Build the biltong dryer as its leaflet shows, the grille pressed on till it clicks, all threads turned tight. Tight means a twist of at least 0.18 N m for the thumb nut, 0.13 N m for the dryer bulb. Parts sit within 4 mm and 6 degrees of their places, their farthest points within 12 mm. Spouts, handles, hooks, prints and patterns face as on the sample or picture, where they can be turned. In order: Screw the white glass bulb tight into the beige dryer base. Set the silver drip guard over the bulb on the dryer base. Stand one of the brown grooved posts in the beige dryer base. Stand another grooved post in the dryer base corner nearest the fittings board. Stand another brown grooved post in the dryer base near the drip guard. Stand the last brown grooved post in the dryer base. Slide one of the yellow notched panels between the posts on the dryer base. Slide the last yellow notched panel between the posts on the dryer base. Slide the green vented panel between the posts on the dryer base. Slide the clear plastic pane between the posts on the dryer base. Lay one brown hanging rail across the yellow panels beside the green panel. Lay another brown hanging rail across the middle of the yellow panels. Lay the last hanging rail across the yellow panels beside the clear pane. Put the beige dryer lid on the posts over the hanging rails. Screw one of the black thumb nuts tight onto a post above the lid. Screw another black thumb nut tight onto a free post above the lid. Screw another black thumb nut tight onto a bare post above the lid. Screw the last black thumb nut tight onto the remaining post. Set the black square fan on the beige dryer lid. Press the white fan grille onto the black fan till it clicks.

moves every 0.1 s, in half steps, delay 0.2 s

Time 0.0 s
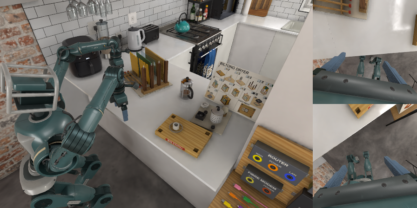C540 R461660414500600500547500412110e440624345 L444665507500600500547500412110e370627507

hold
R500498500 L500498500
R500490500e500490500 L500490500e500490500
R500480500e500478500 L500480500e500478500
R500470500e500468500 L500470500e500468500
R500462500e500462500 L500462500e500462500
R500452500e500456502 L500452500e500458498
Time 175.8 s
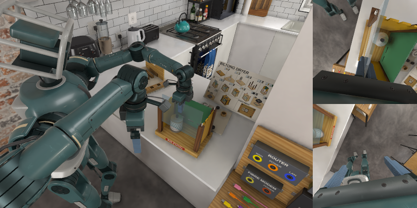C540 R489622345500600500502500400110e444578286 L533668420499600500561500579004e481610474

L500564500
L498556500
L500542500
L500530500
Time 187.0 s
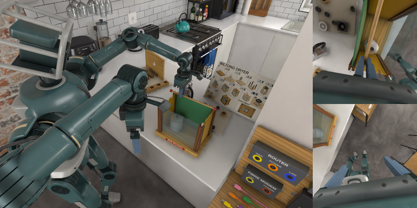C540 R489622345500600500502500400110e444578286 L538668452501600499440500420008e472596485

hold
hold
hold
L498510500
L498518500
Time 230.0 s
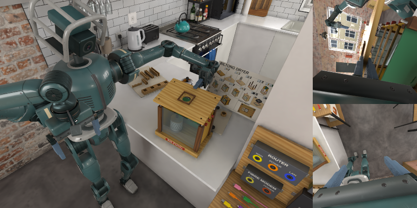C540 R445622337500600500431500428110e371578326 L555654450440514422508599511011e521626521

L508542503486498512500e520516469
Le506508491
hold
hold
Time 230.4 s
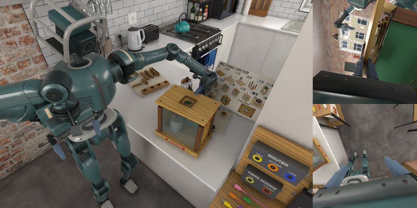C540 R445622337500600500431500428110e371577326 L557663451439501421501600501011e526628515

L500506500497500504500
L500516498497502506500
L500520498
L500516498
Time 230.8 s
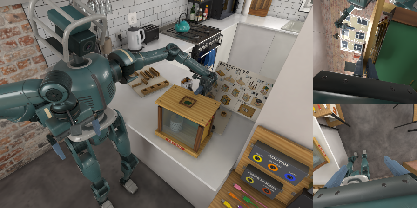C540 R445622337500600500431500428110e371577326 L557664451439500421500600500011e526628515

hold
L500504500
hold
L500502500504500503500
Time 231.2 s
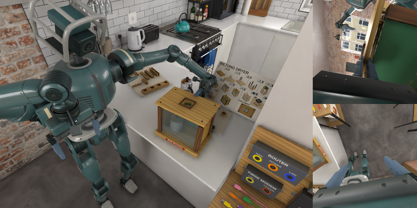C540 R444622337500600500431500428110e371577326 L557666451439498421500600498011e528629512

hold
hold
L500510500504500501500
L500518500
L502524500
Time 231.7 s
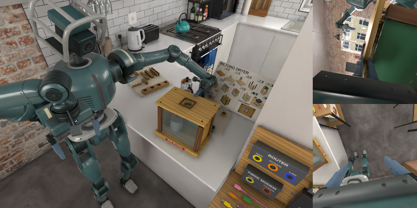C540 R444622337500600500431500428110e371577326 L557667451439498421499600498011e528630511

L502524500
L502518500
hold
hold
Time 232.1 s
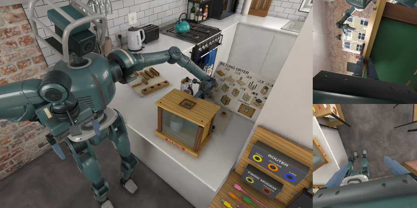C540 R444622337500600500431500428110e371577326 L557670451439497421498600498011e529631509

hold
L502506502500500500520
hold
hold
